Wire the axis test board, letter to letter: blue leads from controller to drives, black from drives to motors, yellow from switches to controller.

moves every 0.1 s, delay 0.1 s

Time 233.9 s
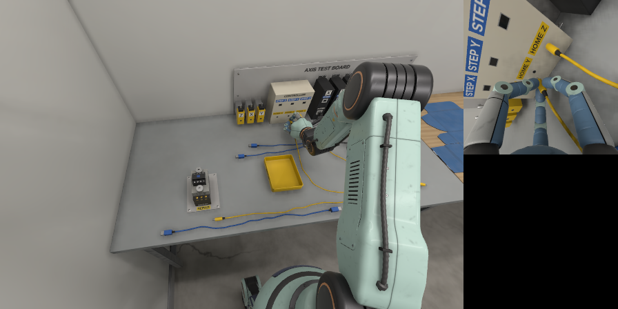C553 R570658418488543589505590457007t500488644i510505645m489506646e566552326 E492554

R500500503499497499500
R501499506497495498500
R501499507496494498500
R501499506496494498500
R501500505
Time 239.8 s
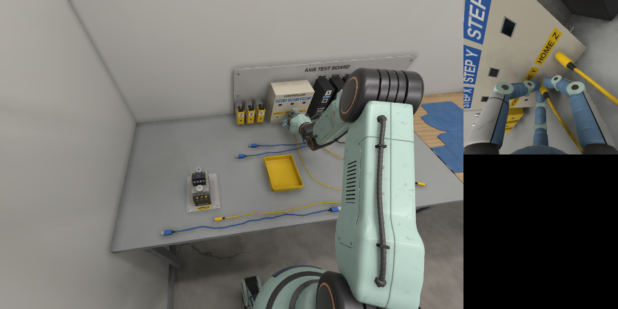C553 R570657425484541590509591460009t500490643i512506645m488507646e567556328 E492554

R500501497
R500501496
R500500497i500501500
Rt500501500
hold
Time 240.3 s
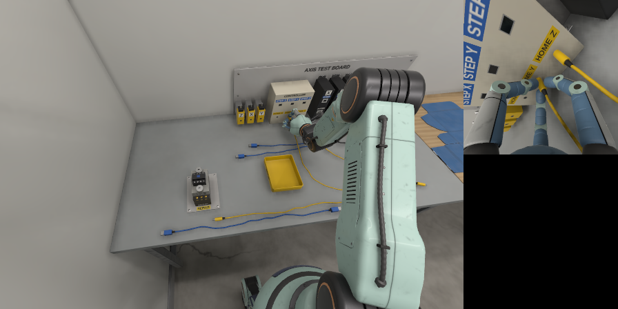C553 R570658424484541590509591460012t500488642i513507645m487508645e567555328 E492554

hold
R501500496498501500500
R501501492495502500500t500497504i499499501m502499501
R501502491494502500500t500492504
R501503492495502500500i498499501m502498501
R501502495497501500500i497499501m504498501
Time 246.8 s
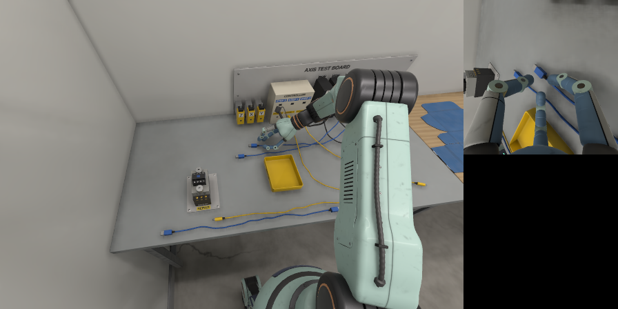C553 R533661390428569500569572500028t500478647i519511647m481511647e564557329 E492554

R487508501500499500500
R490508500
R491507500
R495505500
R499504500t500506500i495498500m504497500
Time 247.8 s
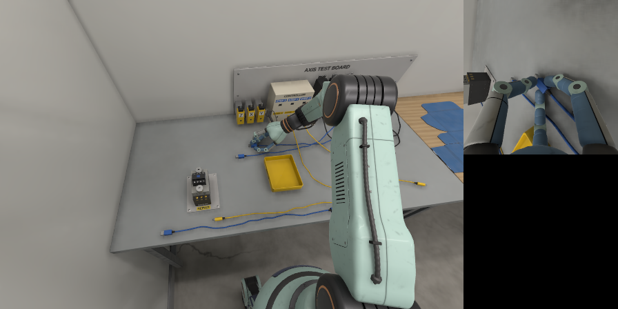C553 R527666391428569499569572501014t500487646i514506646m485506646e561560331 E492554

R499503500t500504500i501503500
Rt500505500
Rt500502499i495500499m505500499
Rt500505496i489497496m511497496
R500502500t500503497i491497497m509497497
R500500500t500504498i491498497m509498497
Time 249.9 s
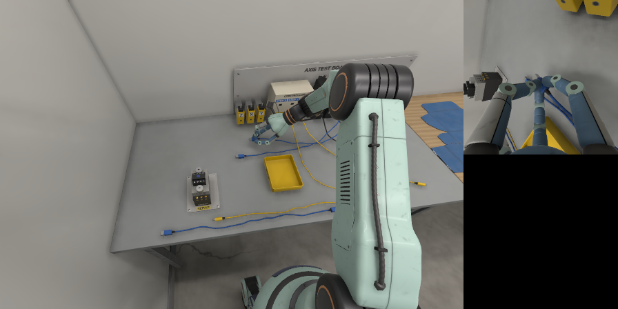C553 R527654391428570499570572501007t500493644i512504646m487505646e560553327 E492554

R520484504500503500500
R530478506500510500500t500507497
R536476507500518501500t500506497i479494487m522493487
R535479506500523501500
R532485505500526501500i478494487
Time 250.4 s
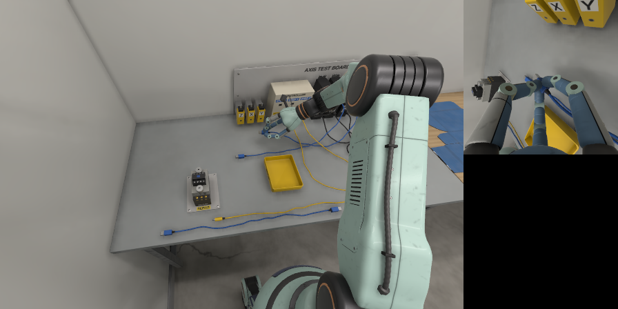C553 R541644394429569513568573488006t500494644i512504646m487505646e567544321 E492554

R530488505500528501500
R529490505501528501500m522494487
R529492504501528501500
R529493504500528501500
R529494505500527500500t500505498i479495488m522494488
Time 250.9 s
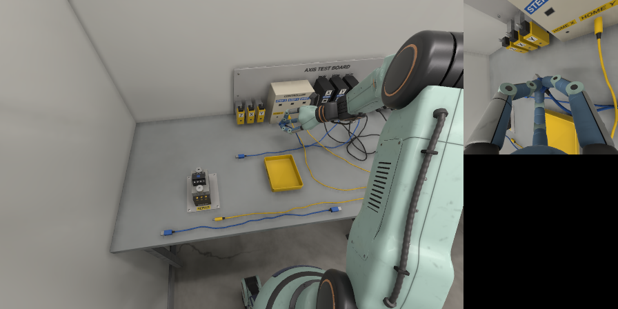C553 R558638397443567548550574456006t500494644i512504646m487505646e570532311 E492554

R528495506501527500500
R529496507501528500500
R530497509501528500500i478495487
R532498515501527500500m523495487
R533498522501525500500
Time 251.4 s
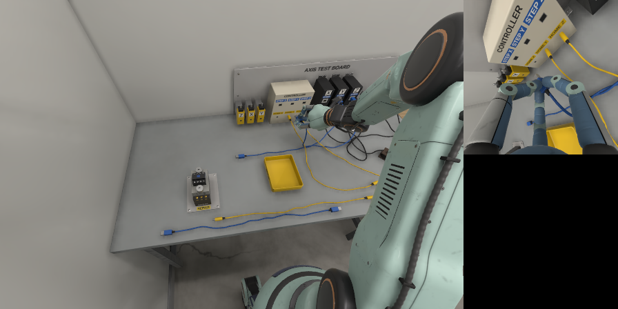C553 R575636402474565571521576438006t500494644i512505646m487505646e569528307 E492554

R525501529501516500500
R515504533501507500500t500504498
R506505529501503499500
R500504522
R498502512
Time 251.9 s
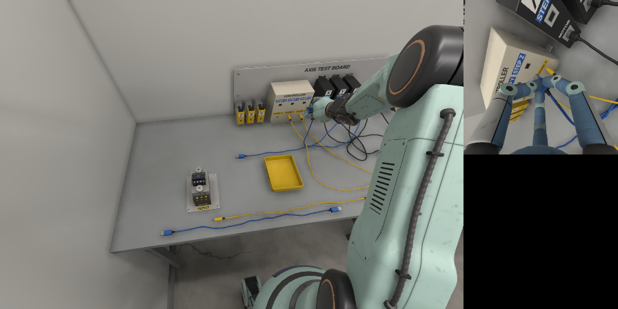C553 R585637417490565576507576436006t500494644i512505646m487505646e569535313 E492554

Rt500503498
hold
Ri477495487
R500500500t500503499
hold
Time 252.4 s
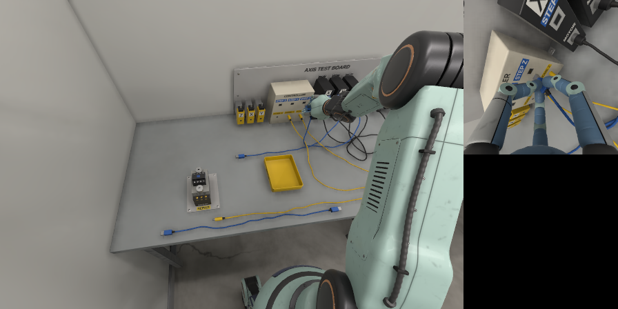C553 R585638419490564576508577436006t500494644i512505646m487505646e569535314 E492554

hold
R499500504500498501500
R498500508501497501500i477495486
R499501508m524495486
R499500506t500502499
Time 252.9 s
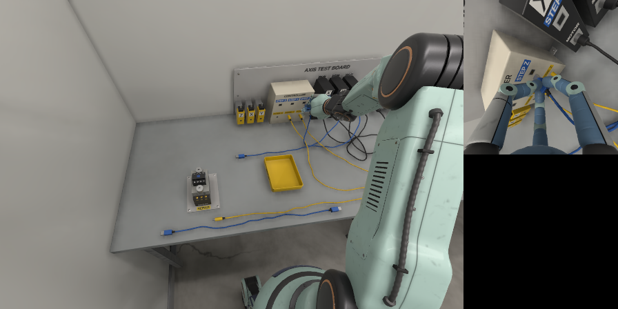C553 R584638421487564576509577437006t500494644i512505646m487505646e570537315 E492554

R499499504
R500499504
R500500504
R499501503
R499500503
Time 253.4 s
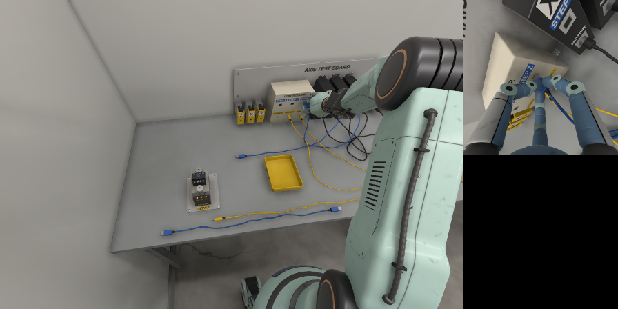C553 R584638423487564576509577437006t500494644i512505646m487505646e570538316 E492554

R499500503
Ri476495486
hold
R500500502
hold
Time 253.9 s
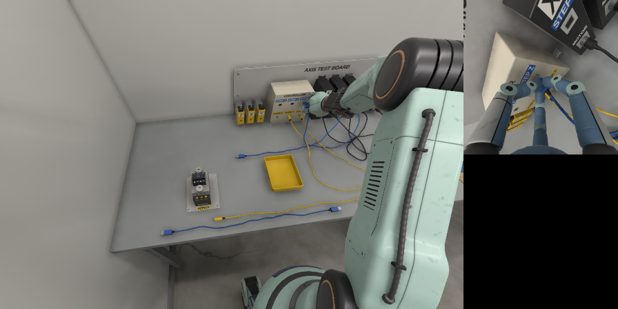C553 R584638424487564576509577437006t500494644i512505646m487506646e570538317 E492554

Rt500504498i471492480m530491480
Rt500513492i463486468m538485467
R499500503t500516490i461484464m540484463
R499500504i461484464
R499501505t500514491i461485464m539485464
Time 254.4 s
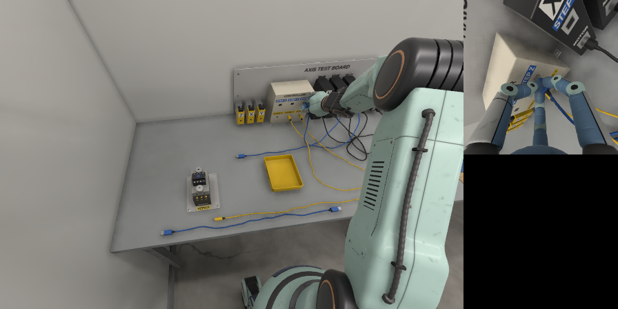C553 R584637424487564576509577437004t500496643i511505645m488505645e570539317 E492554

R499501506t500513492i462485466m539485466
R499501507
hold
Rt500509495i470486477m532488477
R499501503t500503498i488496494m512495494
R499501502t500499500i501500500m499500500
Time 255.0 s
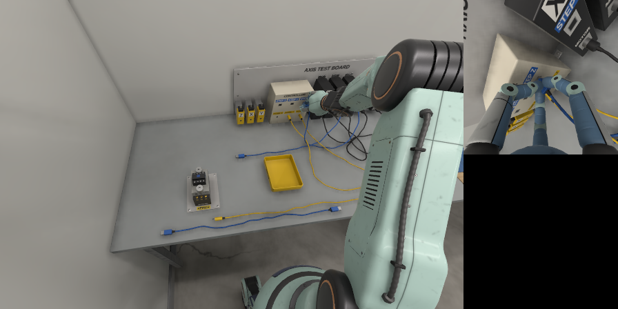C553 R584637426487564576509577437004t500496643i512505645m488506645e570539317 E492554

R500501502t500497500i502502500m498501500
R500501500t500495500i504502500m496502500
Rt500487502i505504500m495504500
R501500498t500487503i505505501m495505501
Ri501502501m499502501
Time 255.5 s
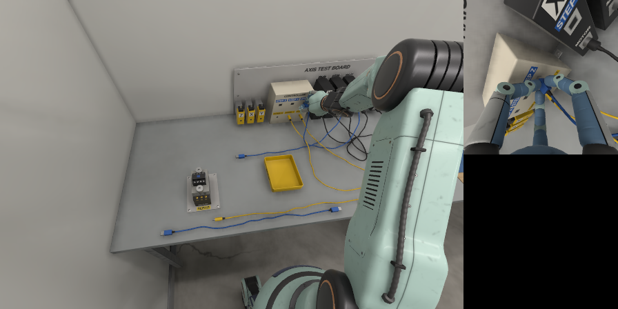C553 R584638425487564576509577437018t500487644i517508646m482509646e570539317 E492554

Rm501500501
Rm502499500
Ri499500500
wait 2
R499502497505500501500
R499504494511500502500
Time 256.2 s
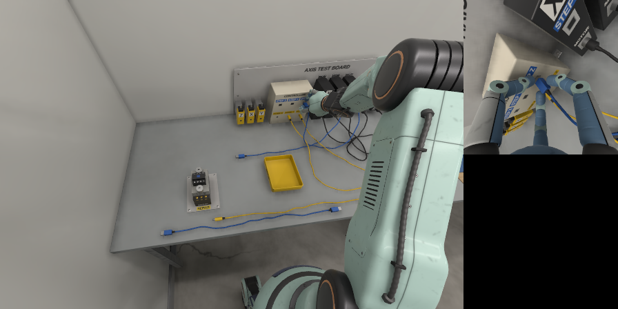C553 R584638425487563577509578438024t500481646i517510647m482510646e570539317 E492554

R501505493514500502500
R502504493514500502500
R502504494514501502500
R501505494514501502500
R501505494514500501500
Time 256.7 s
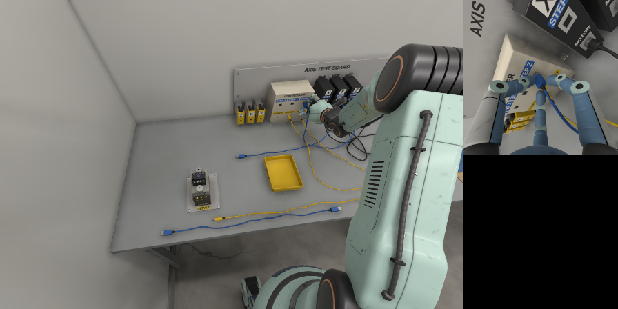C553 R584639421486541590505591459024t500481646i517510647m482510646e573543319 E492554

R501504494513500501500
R500502496508500501500
hold
hold
Rt500504500i496497500m504498500
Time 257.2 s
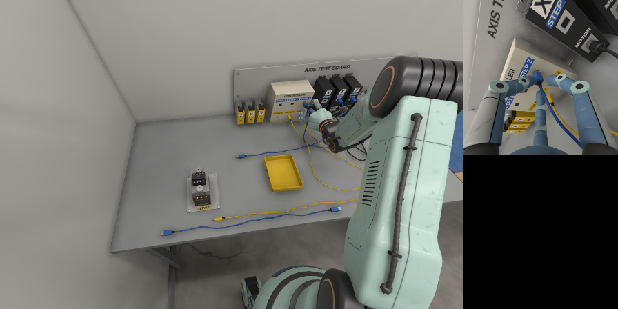C553 R584640419486527595504596474024t500481646i517510647m482510646e575547321 E492554

hold
Ri495497500m504498500
Rt500504501i495498500m504498500
Rt500504501i495498500m504498500
Rt500504500i495497500m504498500
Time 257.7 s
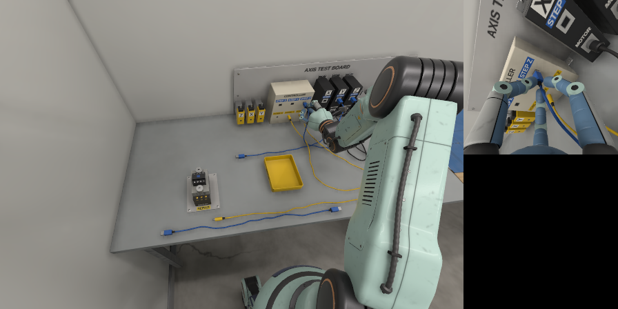C553 R584640419486527595504596474011t500486647i511506647m488507647e575547321 E492554

Rt500506500i495497500m504497500
Rt500501500i495497500m504497500
Ri499499500m505497500
Rt500507497i492495495m508496496
Rt500510496i489493493m510494494
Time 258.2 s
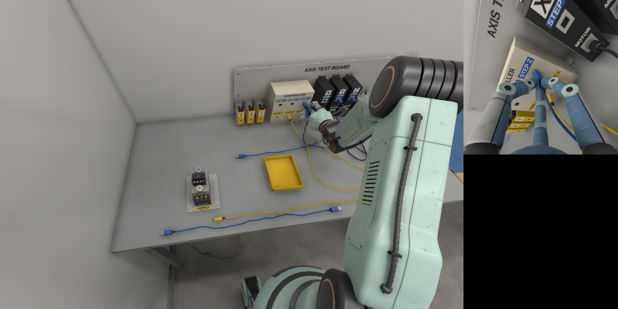C553 R584640419486527595504596473004t500489647i508504648m491505648e575547321 E492554

Rt500510496i487493493m511494493
Rt500509496i486493492m512494493
Rt500510495i485492491m513493492
Ri484491490m514492491
Rt500511494i483490489m515492490
R500500501499499500500t500512493i482490488m516491489
R500500503t500513493i481489487m517490488
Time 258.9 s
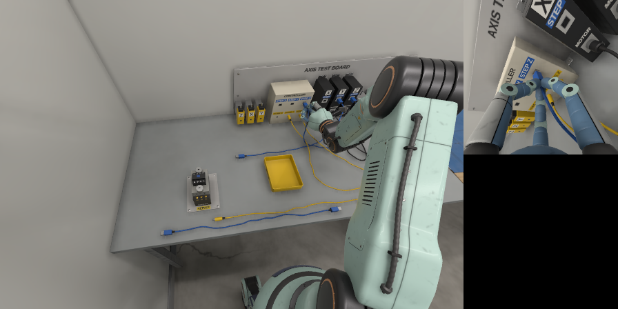C553 R584640419485527595504596473002t500492646i508504648m492505647e575547321 E492554

R500500505499500500500t500514492i480488486m518490487
R499500507i479488486m519489487
R498500508t500515492i478487485m520489486
R498500510t500516491i477487484m521488485
R498500511t500516490i476486483m522488484
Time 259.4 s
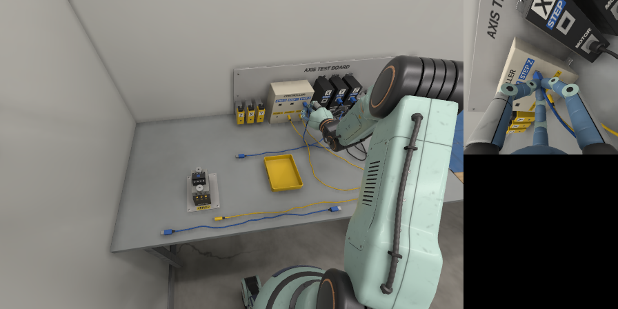C553 R585640421485528595504596472001t500493646i508505647m492504647e575547322 E492554

R497500512t500517490i475485482m523487483
R497500514t500513492i480488486m518490487
R497501514t500512493i481489487m517490488
R497500514t500510495i484490490m514492491
R497501514t500505498i489493494m509495495
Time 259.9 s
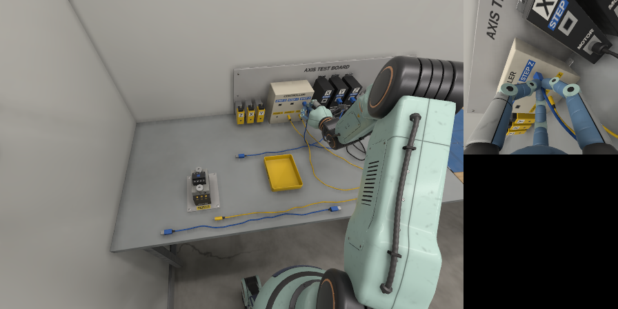C553 R584639422485528595504596472001t500493645i508506647m492505646e574548323 E492554

Rt500504498i490493495m508495496
hold
hold
R498501510t500502499i492494496m506496496
R498501507t500494501i501499499m499500499
R499501504t500486501i509504500m491505500
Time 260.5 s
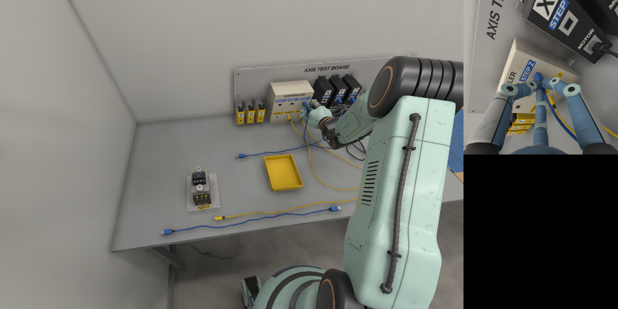C553 R584639422485528595504596472002t500493645i508506647m491506646e574547322 E492554

R499501501t500483501i513506500m489506500
R500501497t500483502i512506500m489506500
R501500494t500493501m494503501
R501498494t500499500i503501500
R501497495t500501500
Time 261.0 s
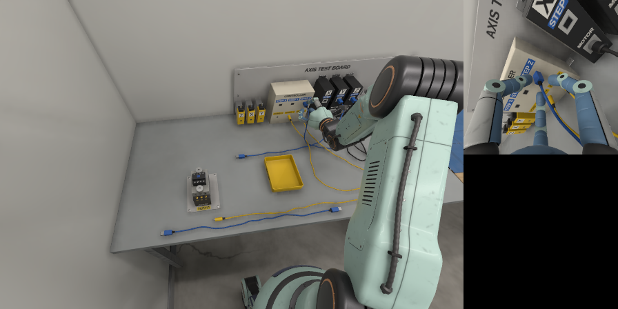C553 R584640420485528595504596472032t500475647i520512646m480512646e575547321 E492554

R502492489t500501500
R504487480499500499500
R509486469497498495500
R514489461496496490500
R515493462495491484500
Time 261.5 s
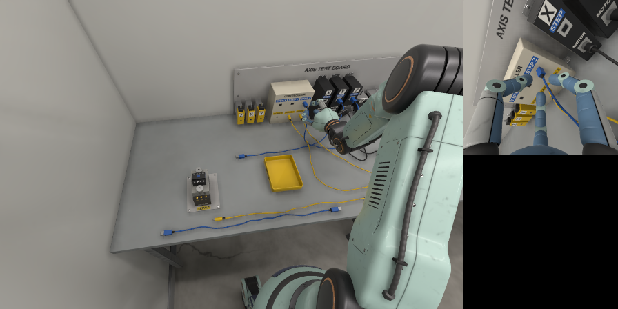C553 R587634409485531594510595470032t500476647i521512646m479512647e577537313 E492554

R513497470495486480500t500505500i496498500m505497499
R512500476496483478500
R510501481497482477500t500505500m505497500
R508501484498482477500t500501500m501500500
R507501486499482479500t500506498i493496497m507496497
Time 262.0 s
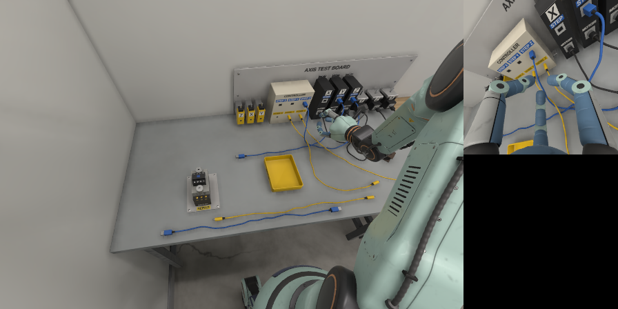C553 R593634394476545586553580473022t500481647i517510646m484509647e581530304 E492554

R507501487499482479500t500501500i498499500m501500500
R507501488499481478500t500507497i492496496m509495496
R507501488499481478500t500499500i502502501m498501501
R506502488499481479500t500498501i502501502
R506502488499481480500
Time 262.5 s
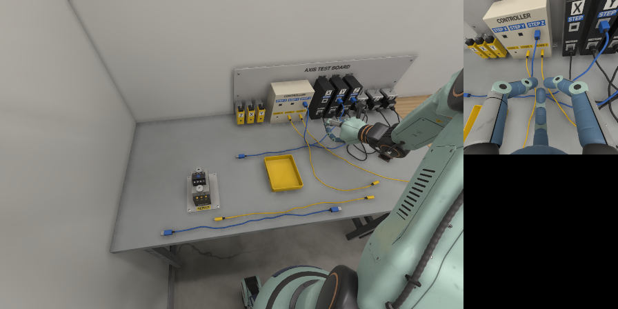C553 R597635387469558575587550497012t500485645i513508644m489507645e583528301 E492554

R506501489499481480500
R506501489499481480500
R505502489499480480500
R505502489499479480500
R505501489499479481500
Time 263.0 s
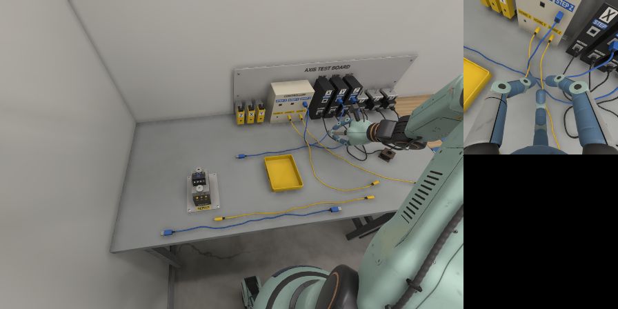C553 R600636380469572562594514531019t500483647i515509647m486508646e582525298 E492554

R506501489499480482500
R505502489499479482500
R505502489499478481500
R505501490498479482500
R505501490498479483500
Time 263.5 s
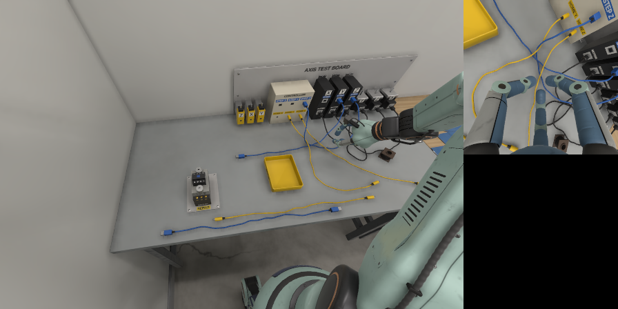C553 R603637373474583549574484566019t500483647i515509647m486508646e580523296 E492554

R505502489498478483500
R505502489498477483500
R505502489497477484500
R504502489497477484500
R504502490497477484500
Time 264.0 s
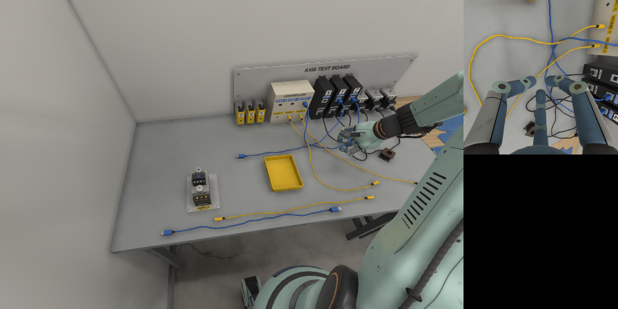C553 R606639367484592536531470590019t500483647i515509647m486508646e577521294 E492554

R504502489497477485500
R505502489496476486500
R505502489496476486500
R505502489496476486500
R505502489495476486500
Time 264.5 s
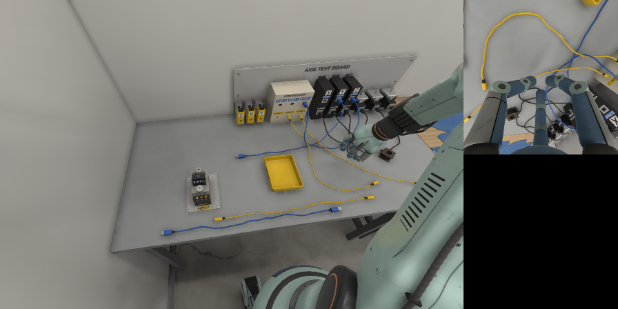C553 R609640360496596526480474594019t500483647i515509647m486508646e574519293 E492554

R504502489495475487500
R505502489495475488500
R505502489494476488500
R505502489494475488500
R504502489494475488500
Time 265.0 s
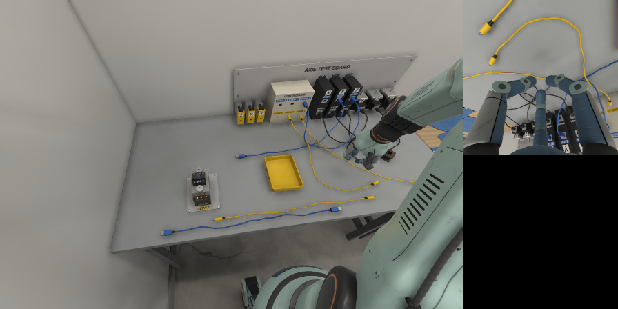C553 R612641354510598518435493575019t500483647i515509647m486508646e572518292 E492554

R505503488494475489500
R505503488493475490500
R506503487493475490500
R506504486492475491500
R507505484491474491500
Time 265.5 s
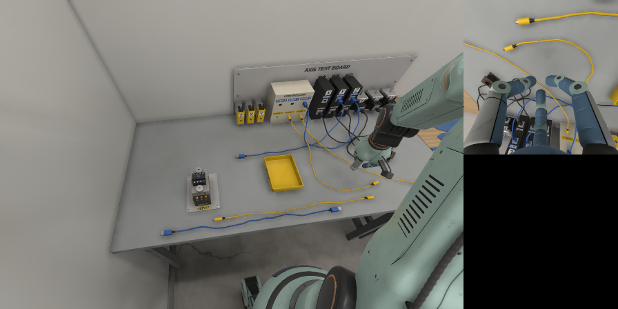C553 R616643347522597513408516535019t500483647i515509647m486508646e570517291 E492554

R509506481491475492500
R512510475490477493500
R515515470489480494500
R515521472492489498500
R514525477495497500500
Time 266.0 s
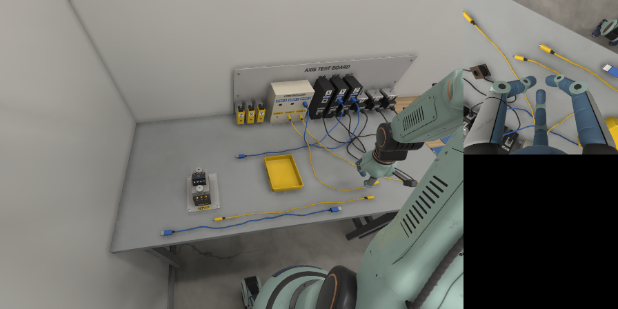C553 R622649334529595507405530490019t500483647i515509647m486508646e574518291 E492554

R509524486
R504519495499501500500
R501510500
R501503500
R500500500
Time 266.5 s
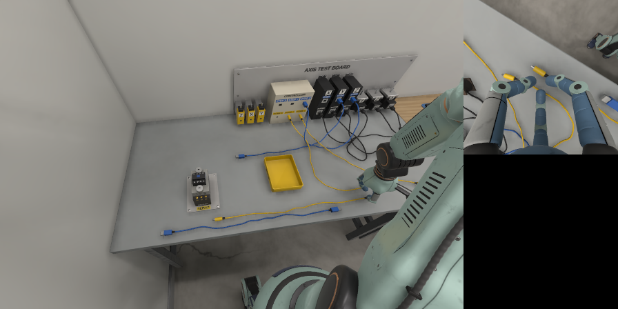C553 R626658329529596503405529489019t500483647i515509647m486508646e579522296 E492554

hold
hold
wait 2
R503503498500499500500
R506507496
R506510496500498500500
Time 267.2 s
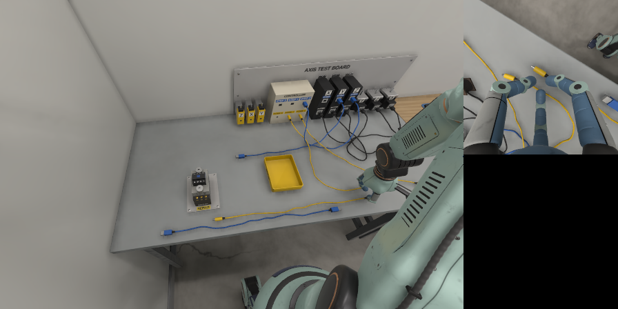C553 R627659328529596504405529488019t500483647i515509647m486508646e580523296 E492554

R505511498
R504510499
R504509500
R502507500
R501505500
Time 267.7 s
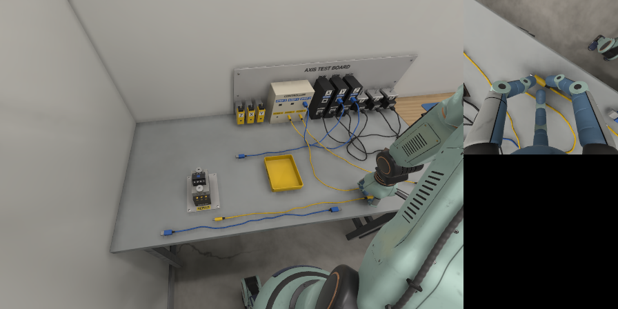C553 R629665327529596504405529487019t500483647i515509647m486508646e584527299 E492554

R500503500
hold
hold
R502501500
R503502500
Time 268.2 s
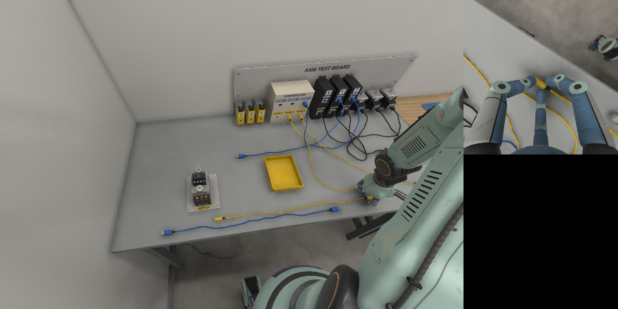C553 R629665327529596504405529487019t500483646i515509647m486508646e584527299 E492554

R503502501
R503502501t500499501
R503502500
R503501500i496498500m503498501
R503501500t500499500
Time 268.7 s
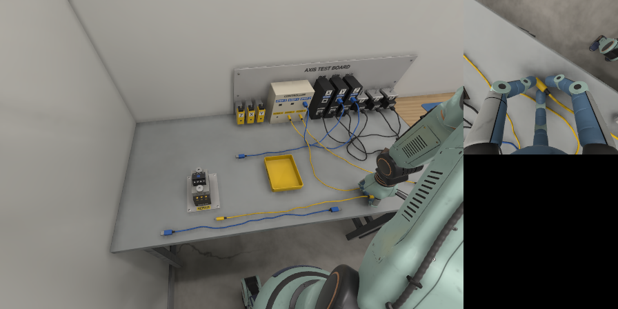C553 R631666328529596504405529487018t500483646i515508647m486508646e585527299 E492554

Ri495497500m504498500
R502501500i495497500m501500500
Rt500503499i497498498m504498498
R502501501t500507498i494497496m508496496
Rt500509496i492496494m511494494
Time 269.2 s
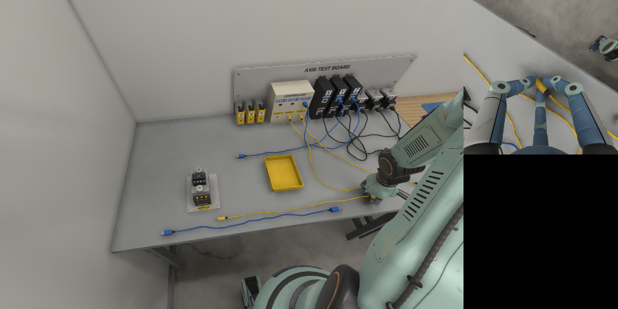C553 R632666328529596504405529487013t500483646i511506647m487506647e585528299 E492554

Rt500507497
Ri491495495
R500499500
R500497500i492496496
R500494500
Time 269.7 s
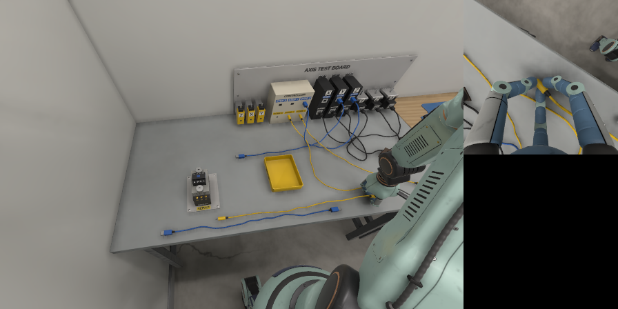C553 R632665328529596504405529487010t500485645i511505646m488506646e585527299 E492554

R500492500
R497489499t500502499i490497496m510497495
R493485499
R483483497i490498495
R474484495i490498495
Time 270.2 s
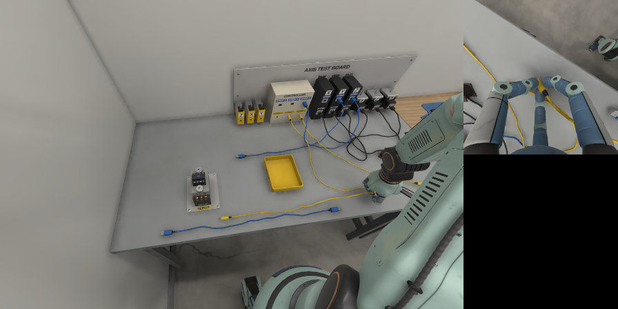C553 R629659327529596504405529487009t500487645i511505646m489505646e580522295 E492554

R470486495
R469489495m511497495
R472491496
R479494497
R489497498
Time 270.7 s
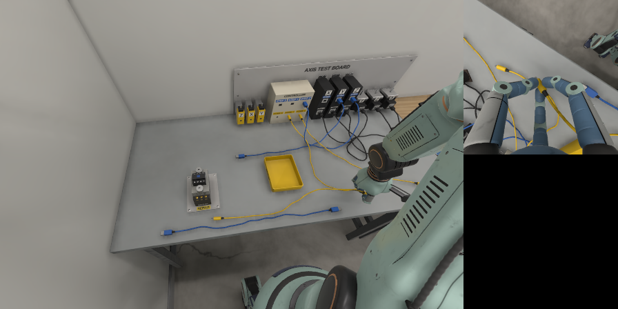C553 R614652325529596504405529487009t500487645i511505646m489505646e570516289 E492554

R496500499
Rt500502500m512497494
R500500500i490499495
Ri489499495m512498494
B500499500
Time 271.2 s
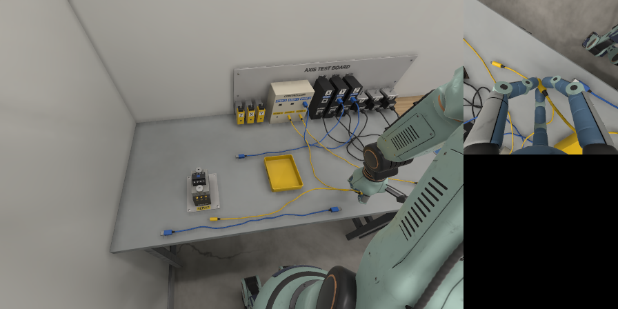C553 R612652325529596504405529487009t500487645i511505646m489505646e569515289 E492554

Rt500501499m511498495 B500495500
Ri490498495 B500491500
B500487500
B500484500
Rt500501500i489498495m511498494 B500481500
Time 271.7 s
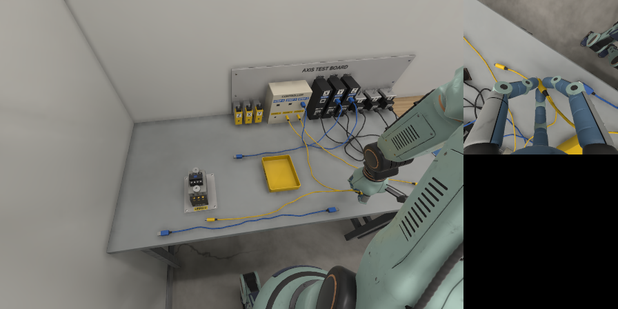C553 R612652325529596504405529487009t500487645i511506646m489506646e570515289 E492554

B500478500
B500475500
B500472500
B500469500
Rm512498495 B501467500
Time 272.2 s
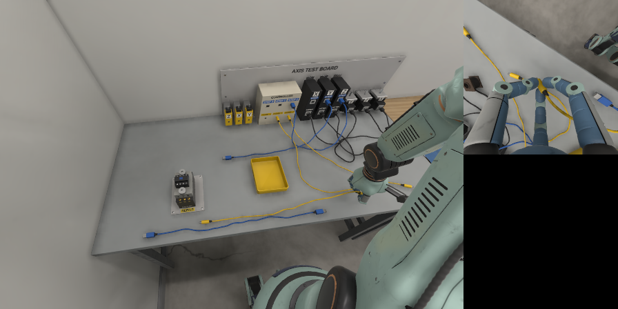C553 R612652325529596504405529487009t500487645i511506646m489506646e571515289 E492554

Rt499500500 B501466500
Ri489499495 B500464500
Rm512497494 B500463500
B500462501
Rm512498494 B500462501
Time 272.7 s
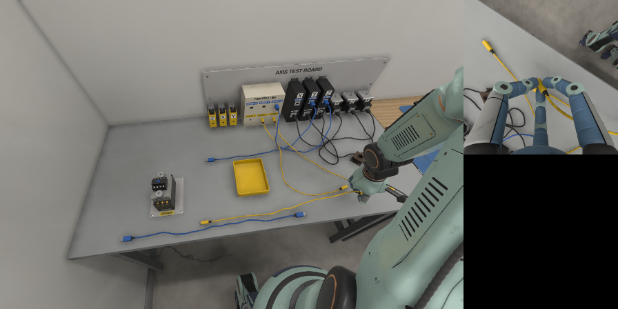C553 R612652325529596504405529487009t500487645i510506646m489506646e571515289 E492554

B500461500
B500462500
B500462500
B501463500
B501465500
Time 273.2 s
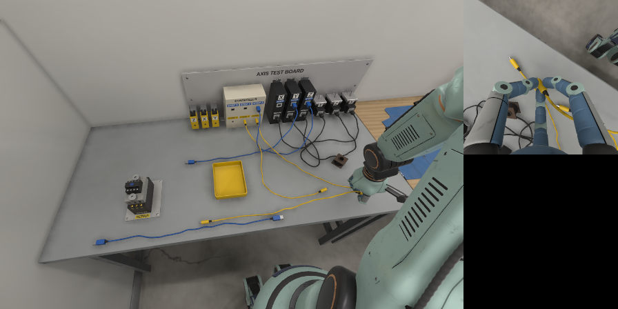C553 R612652325529596504405529487009t500487645i511506646m489506646e571515289 E492554

B500467500
Rt500499500 B500469500
B500470500
B500473500
B500475500
